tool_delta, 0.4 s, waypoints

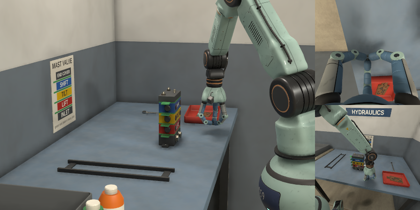R 213 470 1758, 0 100 1, -71 0 70, 7, tips 0 -11 132, 10 6 132, -11 6 132. Base. Camera 505, 0 22 98, 100 0 0

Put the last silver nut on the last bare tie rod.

R507502402501499415493t500513490i482490484m517490484 B500500500
